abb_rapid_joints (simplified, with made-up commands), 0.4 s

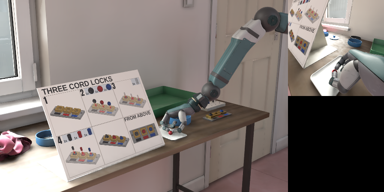R joints -22 67 81 -20 50, 718 306 10, 18 57 -80, 96 -27 3, 2, tips 18 34 106, 18 58 108, 7 43 69. Torso joints 605. Base. Camera 551 1752 563, 18 -95 -27, -98 -18 0
MoveAbsJ [-22.1,67.3,80.6,-19.6,50.0], v10, fine, tool0;
g_MoveTo 2.0;
Set_thumb [17.9,33.5,106.4];
Set_index [18.4,57.6,107.9];
Set_middle [6.7,43.4,68.7];
Set_torso [604.8];
Set_base [0.0,0.0,0.0];

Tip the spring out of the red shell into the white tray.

MoveAbsJ [-22.2,67.5,80.5,-19.6,50.1], v10, fine, tool0;
g_MoveTo 10.9;
Set_thumb [17.9,27.4,107.0];
Set_index [17.4,65.0,107.9];
Set_middle [6.7,43.4,70.2];
